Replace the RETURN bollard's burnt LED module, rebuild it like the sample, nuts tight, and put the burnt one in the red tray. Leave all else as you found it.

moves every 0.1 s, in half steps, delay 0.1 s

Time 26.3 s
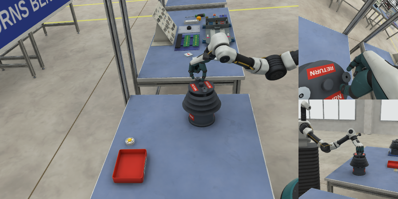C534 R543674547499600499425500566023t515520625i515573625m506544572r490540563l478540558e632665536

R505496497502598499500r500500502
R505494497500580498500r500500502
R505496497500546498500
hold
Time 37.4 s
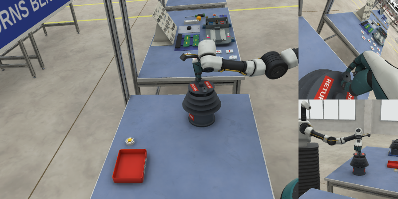C534 R543674547500600500487500599010t515530624i515566625m506543572r490540564l479539557e623651519

R504496501500440500500t501515496i502486496m500500497r500500497l501500497
R504496501500414500500m500500497
R502496500500400500500m500500497r500500497l500500498
R502496500500392500500
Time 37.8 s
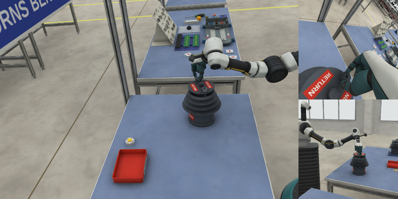C534 R543674547500600500449500586010t516530624i515565625m506543568r490540561l479539555e627660526

R502496500500388500500i502487496m500500497r500501497l500500498
R502496500498388500500
R502496500498388500500m500500497r500501498l500501498
R502496500498388500500
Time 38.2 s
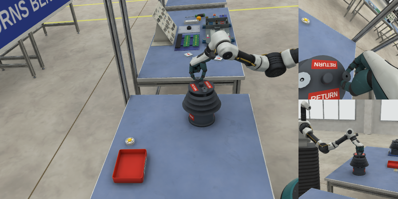C534 R543674547501600501402500519010t516529625i515565625m506544565r490541558l479540552e636664551

R502496499498390501500
R502496499498394501500m500501499r499501499l500501499
R502496500498400500500
R502496500498408500500
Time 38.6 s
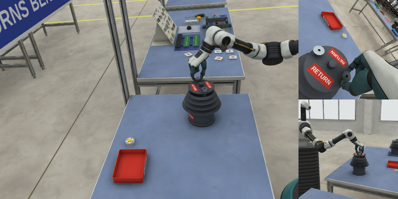C534 R543673547500600501410500457010t516530624i515566625m506544563r490541557l478541551e638658561

R502496499498436500500t499514496r500502499
R502496499498468501500
hold
R504496499
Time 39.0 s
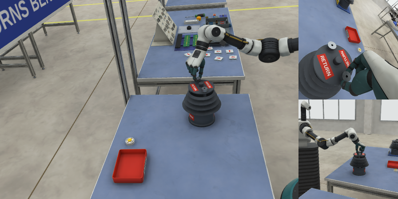C534 R543673547500600500432500427010t516530624i515565625m506544563r490543556l478541551e632651557

hold
hold
R502496499500506500500t500509498i501492498
R502496499500516500500t500502500i500499500
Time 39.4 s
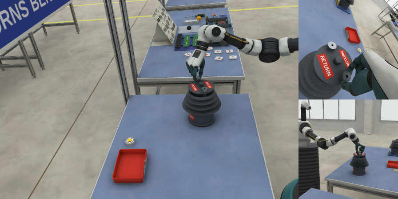C534 R543673547500600500432500427010t515530624i515566625m506544563r490543556l478541551e632651557

R504496499502546500500t500498500i500502500
R504496499502574500500t500497500i500504500
R504498499500594500500t501492500i500507500m500500502r500499501l500499501
R502496499500602500500t501492500i500508500m500499506r500499502l501498503
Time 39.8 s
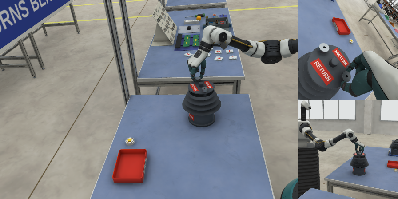C534 R543673547500600500411500455015t515527625i515569625m506544563r490543556l478541551e636655561

R503496497500608500500t500495499i500504500m500498507r500498506l501498505
R503496497500610500500i500500501m500499507r500499504
R503496497500612500500i500498500m500500505r500498506
R502496499500610500500m500501504r500499505l500500502
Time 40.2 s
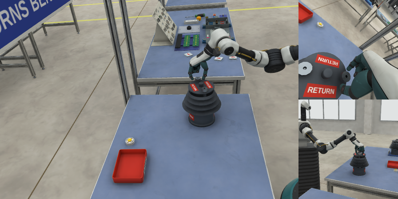C534 R543673547500600499403500525022t515521624i515574626m506543571r490541561l479539556e637664553

R503496497502610499500
R505498497502608499500l500500502
R505498495502606499500r500500501
R505496497500598498500l500500502
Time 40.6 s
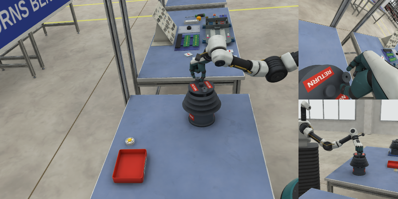C534 R543674547499600500452500588022t515521624i515573625m506544574r490540566l478539558e628661527

R505494497500580498500
R504494499500548498500
hold
R504496499
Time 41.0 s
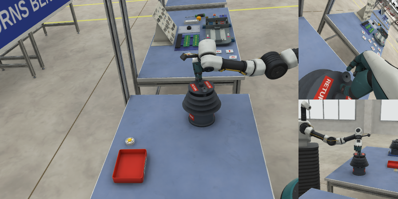C534 R543673547500600500488500599022t515521624i515573625m506544574r490540566l478539559e623651520

hold
Rt500502500i500497500
Rt500504500i500496500
Ri500496500
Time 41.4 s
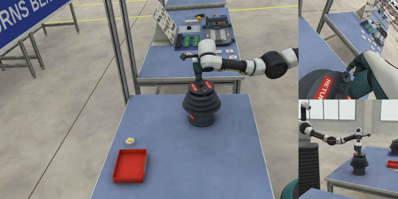C534 R543673547500600500488500599020t515522624i515571625m506544574r490540566l478539559e623651519

Rt500503500i500495500
Rt500503500i500495500
Ri500495500
Rt500503501i499500500
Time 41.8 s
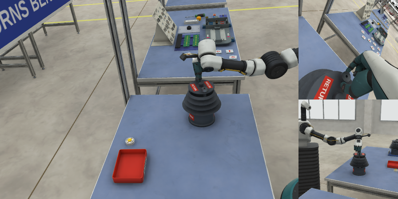C534 R543673547500600500488500599014t515526624i515566626m506544574r490540566l478539559e623651519

Rt500503501i500501500
Rt500504500
Rt500503499i501494499
Rt500508497i501488497m500500497r500500498l501500498
Rt501513496i502484496r500500497
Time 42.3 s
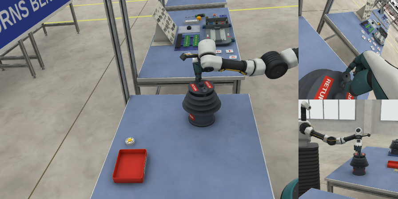C534 R543673547500600500488500599012t515528624i515566626m506544574r490540566l478539559e623651519

R504496499502498500500m500500497l501501497
R504496499500472500500t501514496m500500497r500500497
R502496499500440502500m500500497r500500497l501500498
R502496500500414502500i502486496m500500497r500500497l500500498
